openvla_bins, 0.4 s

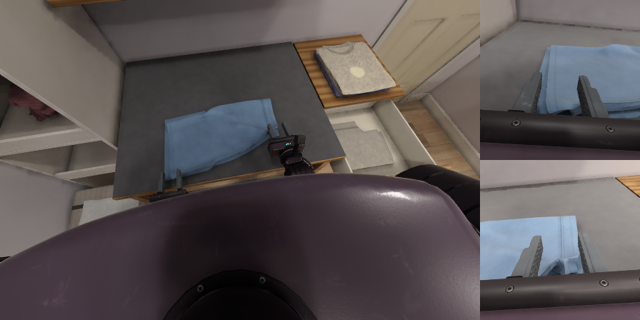R 136 -123 618, -18 -80 57, 98 -17 7, 44. L -240 50 580, -19 -85 48, 98 -18 8, 44. Base. Camera 777, 0 -39 -92

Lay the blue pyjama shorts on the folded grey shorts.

133 150 116 115 130 127 101 130 141 121 124 129 128 102 128 128 128
